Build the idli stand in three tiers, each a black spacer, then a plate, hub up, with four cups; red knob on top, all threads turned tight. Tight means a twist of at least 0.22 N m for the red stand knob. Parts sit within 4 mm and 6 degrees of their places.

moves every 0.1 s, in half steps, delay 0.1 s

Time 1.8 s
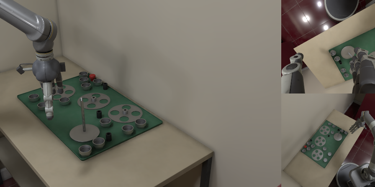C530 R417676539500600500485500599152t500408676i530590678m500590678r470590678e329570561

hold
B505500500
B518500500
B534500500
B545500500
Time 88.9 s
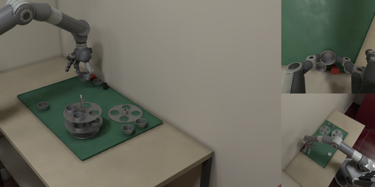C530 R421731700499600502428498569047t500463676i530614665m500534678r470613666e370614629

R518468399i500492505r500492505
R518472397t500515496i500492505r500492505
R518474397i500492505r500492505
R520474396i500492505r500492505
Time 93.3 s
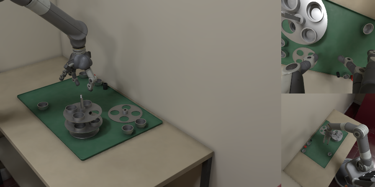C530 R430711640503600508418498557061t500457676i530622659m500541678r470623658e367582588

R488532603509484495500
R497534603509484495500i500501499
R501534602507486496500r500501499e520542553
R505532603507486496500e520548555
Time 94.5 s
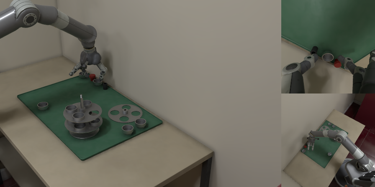C530 R436733707504597524404497527061t500457676i530625657m500541678r470623658e380623621

R512526528503496497500
R505512511503498497500
hold
hold
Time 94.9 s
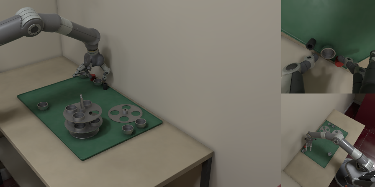C530 R438738713504596527403498524061t500457676i530625657m500541678r470623658e380628624

R502500499
hold
R500502500t500504500m500496500
R500512500t500505500m500495500
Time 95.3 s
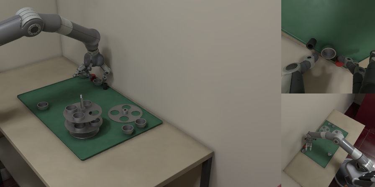C530 R438738713504596527403498524061t500457676i530625657m500541678r470623658e380628623

R500522500m500495500
R500524500t500505500m500495500
R499518498t500505500m500495500
R499508498t500505500m500495500
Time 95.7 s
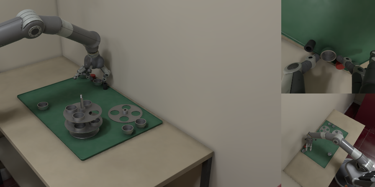C530 R438742713504596527403498524051t500462676i530625657m500536678r470623658e381631624

Rt500502500i500499501m500495499r500501499
Rt500508498i500494505m500486496r500498502
R499498498t500513497i500493506m500478494r500494505
R502478491500506500500t500514496i500492506m500477493r500491507
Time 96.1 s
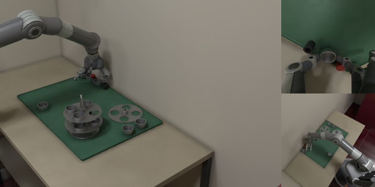C530 R438743712504596527403498524048t500463676i530620661m500534678r470620661e381631624

R503452480500514500500t500515496i500492506r500491507
R502434458500524500500t500516496i500492506r500494504
R501432433500532500500i500492505r500497502
R505438417500534500500i500492505m500477494
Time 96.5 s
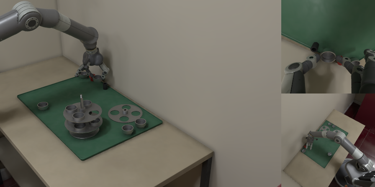C530 R438730704510596526408498540047t500463676i530611668m500534678r470607671e379615618

R507448410501536502500i500492505
R507456408499536502500i500492505
R506460407499536502500i500492505r500502498
R506464405498536501500
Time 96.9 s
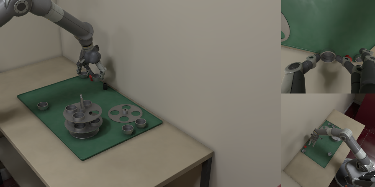C530 R440720683516596523423497564047t500463676i530601674m500534678r470605672e374598608

R507468402498534501500
R507470402498534501500
R507472402498536501500
R506474400498536501500
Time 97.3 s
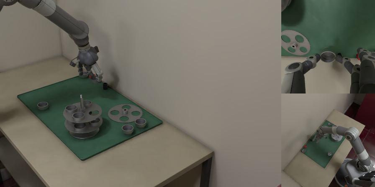C530 R442713661522596518443498582047t500463676i530598675m500534678r470602674e367586600

R507476402501536502500
R507478402501536502500
R508480400498536501500
R506482400498534501500e473474485
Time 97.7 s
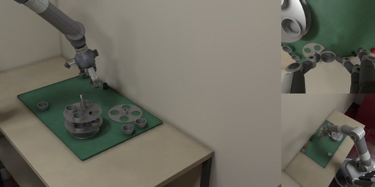C530 R443709640525596512468497595047t500463676i530598675m500534678r470602674e361578593

R508484400498536501500
R508486400498536501500
R508492398498536501500
R508500398498536501500
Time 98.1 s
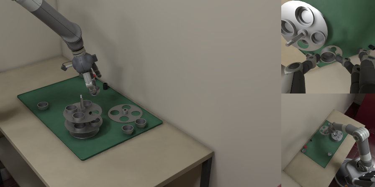C530 R445706617527596504495497600047t500463676i530598675m500534678r470602674e357574589

R507508402500534500500
R507524417500532500500
R506538434498528501500
R503540462498518501500
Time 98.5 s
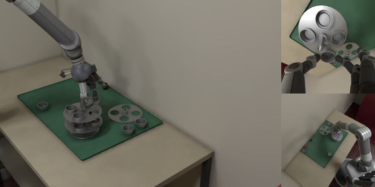C530 R447711598527596497519497598047t500463676i530598675m500534678r470602674e359575587

R502532485498510501500
R500518494
hold
hold
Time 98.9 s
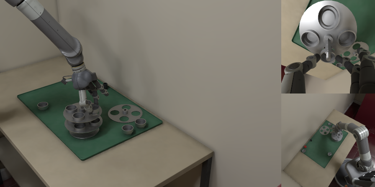C530 R447715596527596495524498597047t500463676i530598676m500534678r470602674e361577588

hold
R499502502
R499506502
R498512501
R500518500
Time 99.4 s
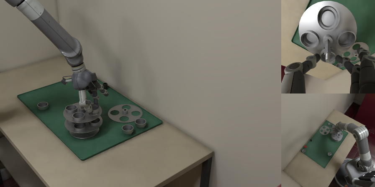C530 R447716596527596495524498597047t500463676i530598676m500534678r470602674e362578589

R500518500
R500514500
R500508500
hold
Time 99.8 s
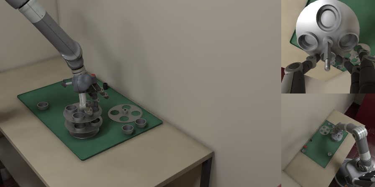C530 R447720596527596495523498597047t500463676i530598676m500534678r470602674e363579589

R500500500502500499500
hold
hold
hold
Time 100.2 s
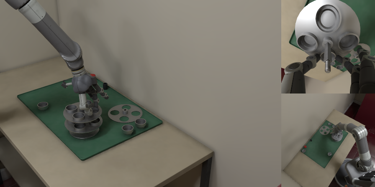C530 R447720596527596496524497597047t500463676i530598676m500534678r470602674e363579589

Rt500512497m500483495r500505497
R500502500t500504499m500494499r500502499
Rt500499500m500501500r500501500
R500498500t500498500m500502500r500499500
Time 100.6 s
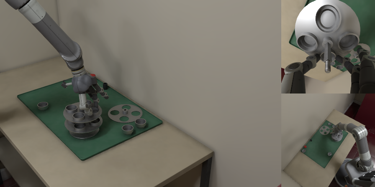C530 R447720596527596496523497597048t500463676i530598676m500535678r470603673e363579589

R501476504500494500500t500497500m500503500
R500452513499488498500t500496500m500503500r500498502
R499436532499478498500t500495500i500513492m500505500r500510494
R502436556500470500500i500519487r500516489
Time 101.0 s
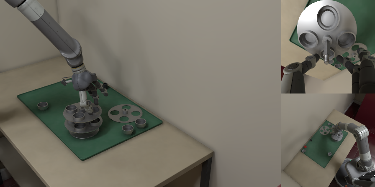C530 R447713598528596498517497599055t500459676i530598675m500538678r470601674e359575586

R504454578500466500500i500520487r500513491
R505478594501464498500i500515489r500510492
R502500601501464498500i500509493r500510492
R502512601502466499500r500508493
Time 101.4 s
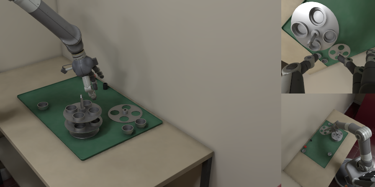C530 R447705617529596505490497600061t500457676i530621660m500541678r470617663e358574587

R504520599502466499500i500504497
R503526597501464498500i500502498r500502498
R503530597503464497500
R503532597504464499500r500501499
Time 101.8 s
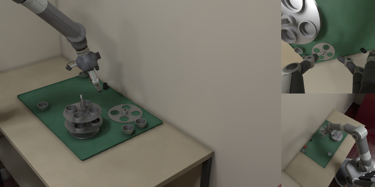C530 R448709639527595513464497593061t500457676i530623658m500541678r470624658e365581592

R504534593502466499500i500503497e535542527
R502536593504466499500
R503538595503464497500
R504538593503464497500
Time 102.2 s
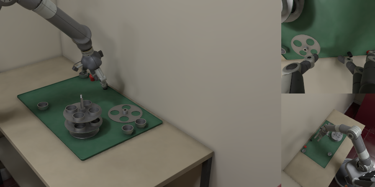C530 R448717660523595521441496580061t500457676i530622659m500541678r470624657e373592598

R504540593504466499500
R504540593504466499500
R504540593504464499500
R504540591504466499500
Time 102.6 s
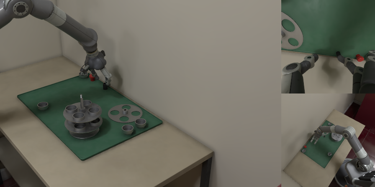C530 R449726681516595528421495561061t500457676i530622659m500541678r470624657e381607604

R503540582502468499500
R502536572502474499500
R502530551504482499500
R502522529504490499500
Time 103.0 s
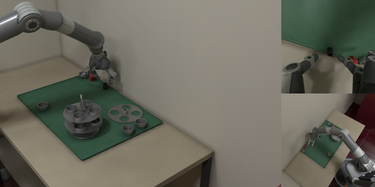C530 R449734698509594532410494542061t500457676i530622659m500541678r470624657e385623612

R501512512
hold
R498500501499500498500
hold
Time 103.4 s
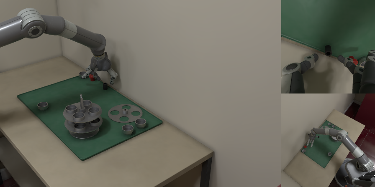C530 R450737701509594533408494540061t500457676i530622659m500541678r470624657e386626613

R500498500500500500500
hold
hold
R499506498t500504500i500502498m500496500
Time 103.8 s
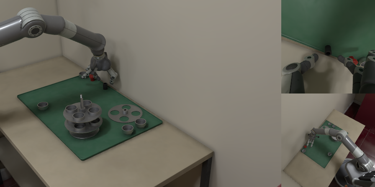C530 R450737701509594533408495539061t500457676i530622659m500541678r470624657e386625613

R500512500t500505500m500495500
R500516500m500495500
R500518500t500505500i500503497m500495500
R499518498t500505500m500495500
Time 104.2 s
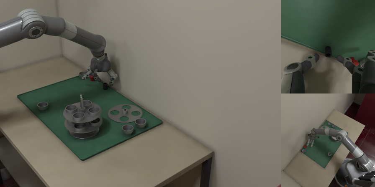C530 R450740701509594533408495539053t500461676i530621660m500537678r470624657e386628613

R500516500t500505500m500495500
R500514500t500505500m500495500
R498512501t500505500m500495500
R500508500t500505500m500495500
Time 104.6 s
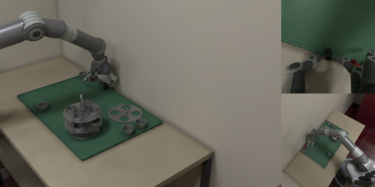C530 R450743701509594533408495539041t500466676i530621660m500531678r470624657e387630613

R500504500t500505500m500495500
Rt500505500m500495500
R499500498t500505500m500495500
Rt500505500m500495500
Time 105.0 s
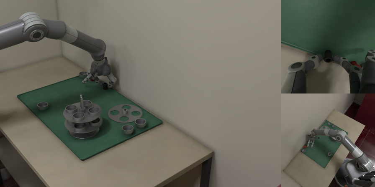C530 R450744701509594533408495539030t500472676i530621660m500525678r470624657e387630613

Rt500505500m500495500
Rt500505500m500495500
Rt500502499m500495498
R500500500t500508497i500501499m500486494r500496504
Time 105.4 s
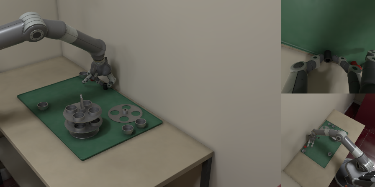C530 R450744701509594533408495539022t500475676i530621660m500521679r470624657e387630613

R499496498t500514494i500497503m500477489r500493506
R497480482500504500500t500517493i500493505m500475489r500493506
R495462460500508500500i500492506m500476490r500492506
R489448432500514500500i500492506r500492506
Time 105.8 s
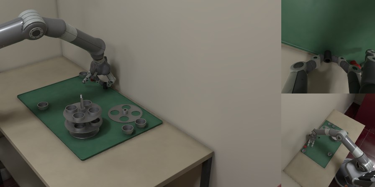C530 R449740697510594533409495542019t500476675i530614666m500519677r470617663e386624610

R486444415500518500500t500516494i500492505r500492506
R485444406501520502500i500494504r500492505
R485448404501520502500r500492505
R485450404498520501500i500495503r500492505
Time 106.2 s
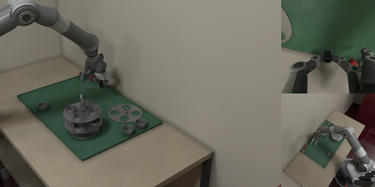C530 R446728677515594532417495555019t500477675i530607671m500519677r470607670e382603597

R483450405498520501500i500496502r500492505
R483450405499520502500e457430454
R484450403499522502500i500497501
R487452404499520502500i500496502r500499500
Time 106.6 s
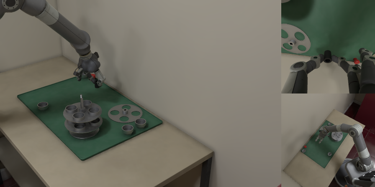C530 R442717656520594529427495568019t500477675i530602673m500519677r470599675e372587587

R485452404500520500500
R485454404500520500500i500496502r500499500
R484454403499520502500r500497501
R486454402499520502500
